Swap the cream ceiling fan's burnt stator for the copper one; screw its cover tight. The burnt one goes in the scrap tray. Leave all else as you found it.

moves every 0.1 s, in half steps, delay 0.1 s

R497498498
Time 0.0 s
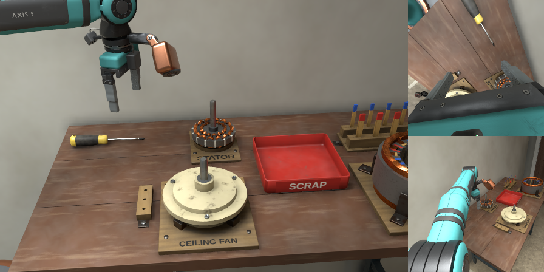C532 R449619479500600500529500596110

R497496491500494500500
R494496480499482497460
R489496462500460496460
R480496442500434493460
R467496429498406489466
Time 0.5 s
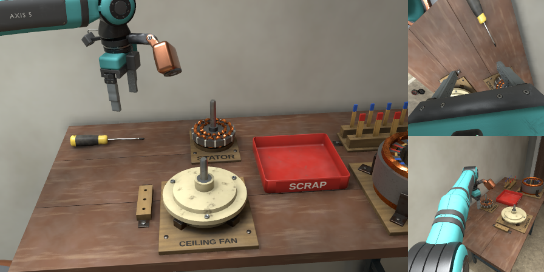C532 R449619477501600500522500598080

R454496423494382487500
R440498431493366486500
R430500443489356484500
R422504462486350484500
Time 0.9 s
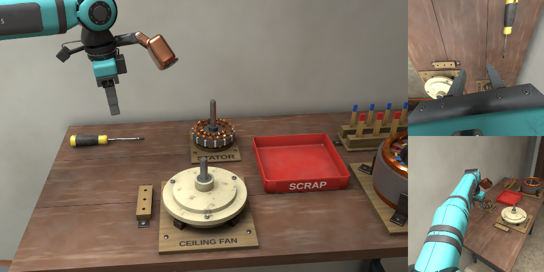C532 R443618466507600500466502594046

R416506479483348482500
R412510496479348484500
R410514511476350482500
R410518525473352483500
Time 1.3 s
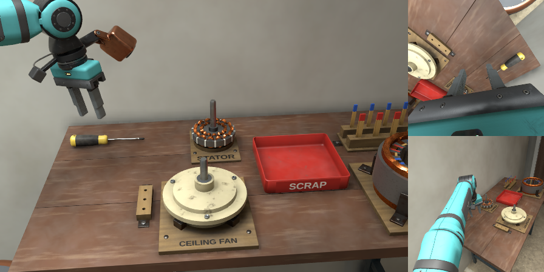C532 R431620461516599501409514539046

R411520538470354483500
R410524554468356484500
R411530569463356483500
R414538585460356484500
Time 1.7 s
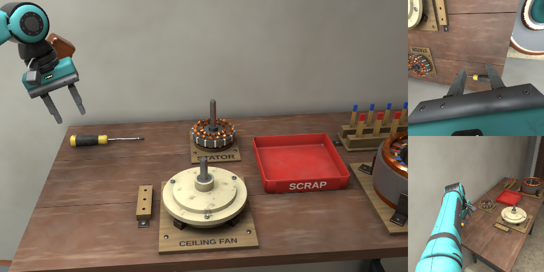C532 R417623466525597502412524459046

R420544603456358484500
R431546610458370485500
R444544609462386485500
R460536591472414489500
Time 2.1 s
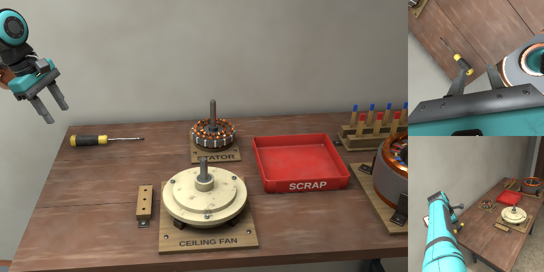C532 R404629480533594502468513406046

R473528568480442494500
R485518542489466498500
hold
hold
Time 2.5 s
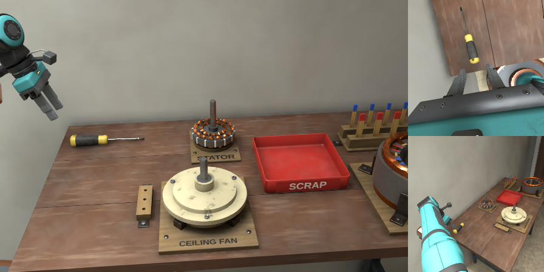C532 R399634492537593503508501400046

hold
R497498501
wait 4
R497498501
R497496501
hold
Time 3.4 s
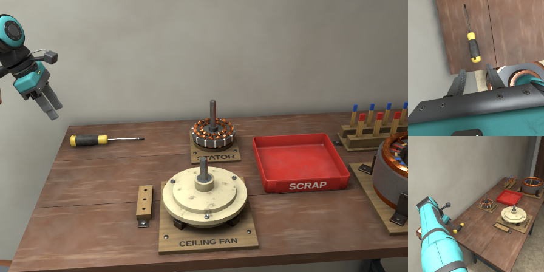C532 R399635493537593504511500401046

hold
hold
R497500501
R502510501
R511524502
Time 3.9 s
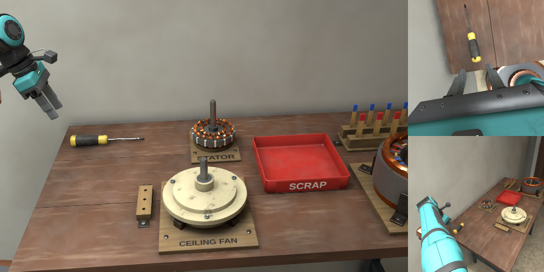C532 R399635493537593504511500401046

R524550504498500499500
R536574504
R542590505
R542592505
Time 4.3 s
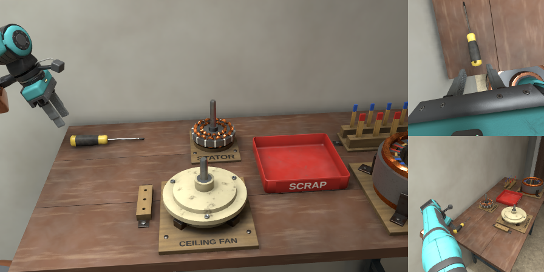C532 R403643494537593504511500401046

R537586505
R529574502
R521554501
R514538500
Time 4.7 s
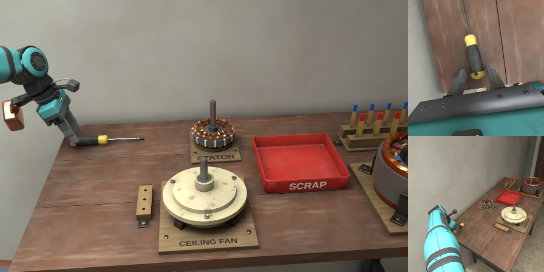C532 R409656494537593503511499401046

R507522500
R504512500
hold
hold
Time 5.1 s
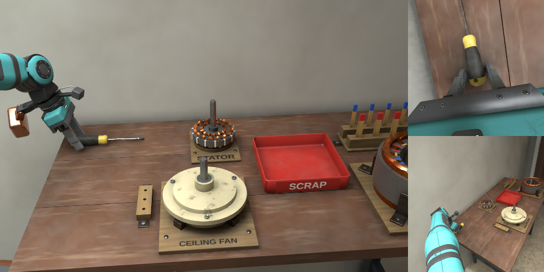C532 R411660494537593503511499401046

hold
R498498499501500498460
R498498499500500500460
R497498498500500500460
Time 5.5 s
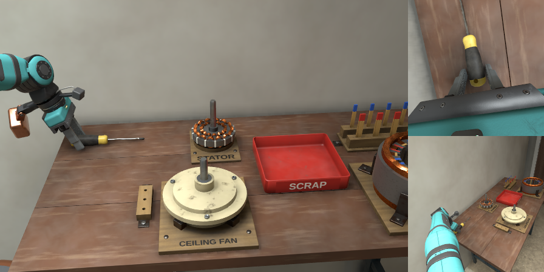C532 R411660495537593504511500401034

R497498501500500500490
R497498501500500500490
R497498501500500500490
hold
R498498499
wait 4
R498494499
R498488499
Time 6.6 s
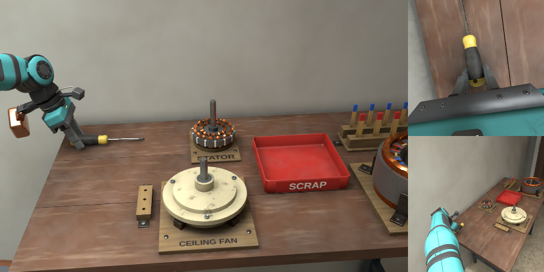C532 R411660495537593504511500401032

R498476499
R497466501
R498460499503500499500
R499454497505502503500
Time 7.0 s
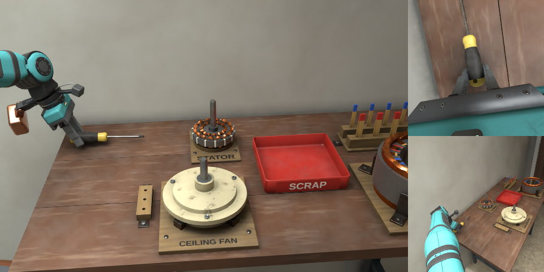C532 R411657495537593504511500401032

R505436492512506510500
R512416489521512519500
R521396482532520532500
R525388476541528543500
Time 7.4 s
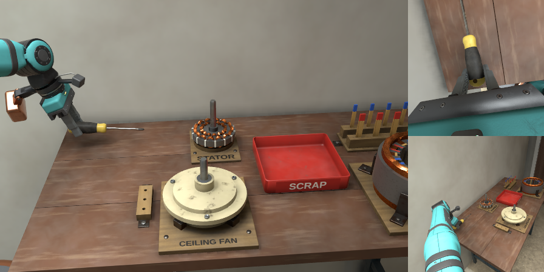C532 R412648493531595509507507400032

R530392472547532552500
R533404471549534557500
R536414471548534559500
R537424472546534565500
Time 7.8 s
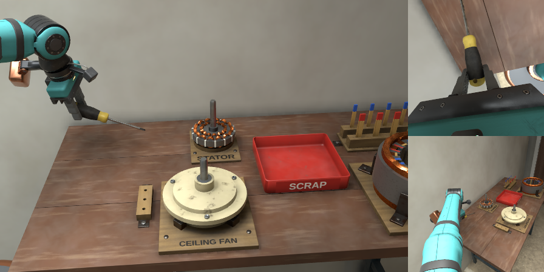C532 R417632489506595529485530406032

R537432469544534569500
R541438467544534576500
R543442463543534585500
R548444459542532594500
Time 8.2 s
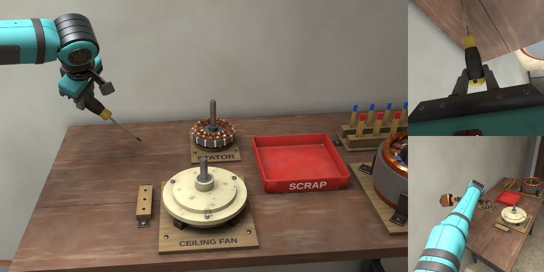C532 R423621484479583552454539420032

R550450456540528600500
R550462456535522601500
R547478457531518596500
R541496462524512582500
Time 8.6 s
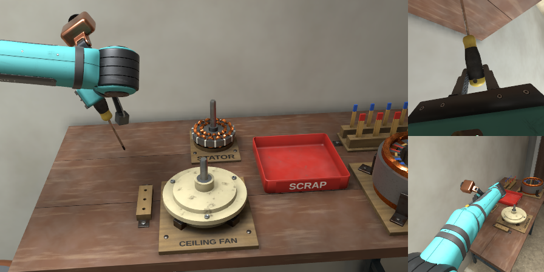C532 R431614478452550572426522436032

R528514471518508561500
R516522482511504538500
R505524492506500520500
R499518497
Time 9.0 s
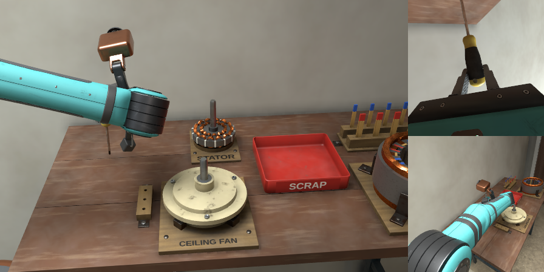C532 R436616473443525578419502441032

hold
hold
hold
hold
R498498499500500500508
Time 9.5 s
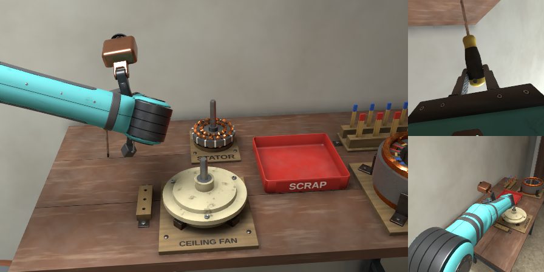C532 R436617473442524578420500440032

R498502499
R498506499
R498510499500500500508
R498512499
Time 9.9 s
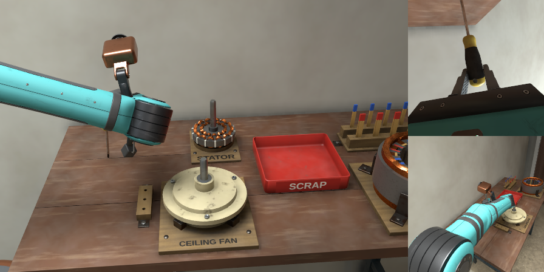C532 R436618473442524578420500440033

R498498499
hold
hold
hold
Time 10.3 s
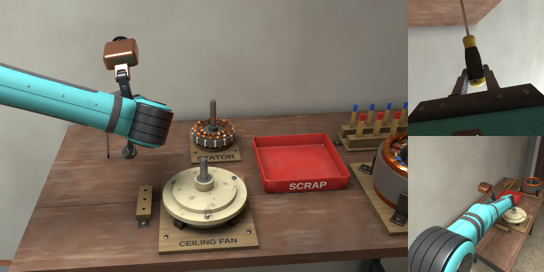C532 R436618473442523578420500440033

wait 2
R496498500
R496500500497500498500
R497502501484500487500
R498506499466500476500
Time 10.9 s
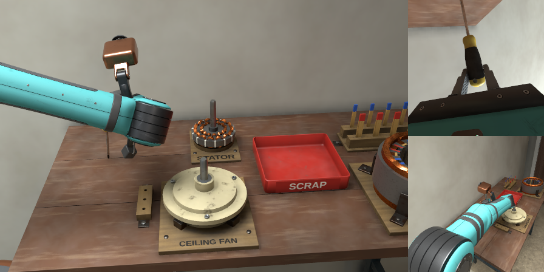C532 R436618473442524578420500440033

R498508499453500465500
R498508499445500460508
R499508497444500457500
R501506498444500457500
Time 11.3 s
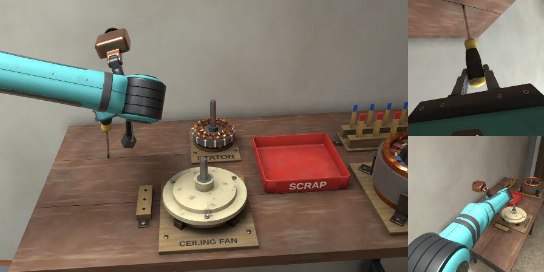C532 R436619473447547570420499440033

R500504496446500458500
R500504496446500458500
R502502494446500458508
R502502494446500458500
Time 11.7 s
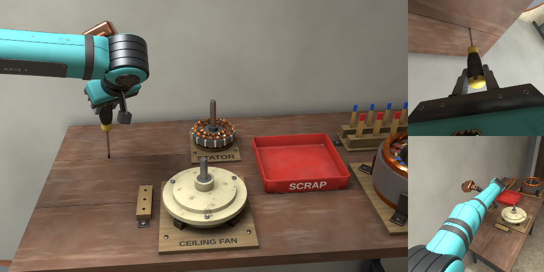C532 R436621473461576551420499440032

R503502495446500458500
R502500497447500461500
R500500496460500470500
hold
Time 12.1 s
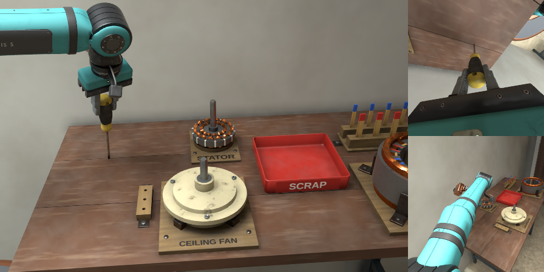C532 R437622472480595526420499440032

R499498497
hold
hold
hold
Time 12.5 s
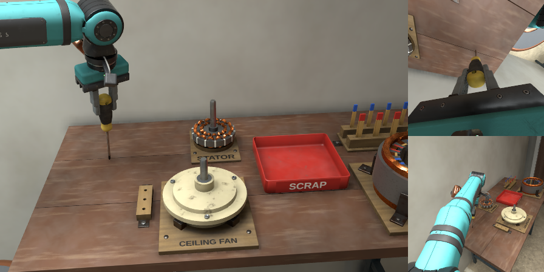C532 R437622472487598516420499440032

R497498501500500500490
R498496499
R498490499
R500482496500502500500
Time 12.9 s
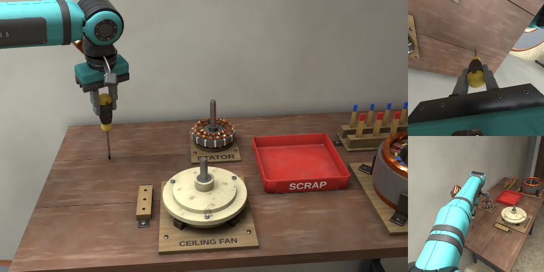C532 R437622472487598516420499440031

R505464492497514501500
R513450484493530503500
R526434474490562505500
R538426463486590507500
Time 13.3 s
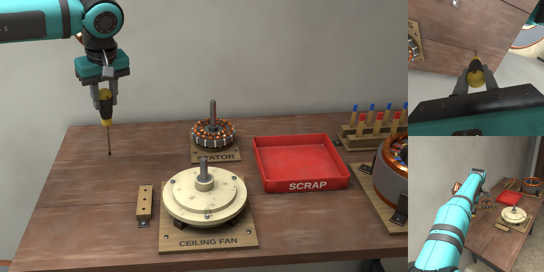C532 R438617470488598515415497448031

R556428450480618509500
R568434439477634509500
R579446429477642509500
R584454425480644506500
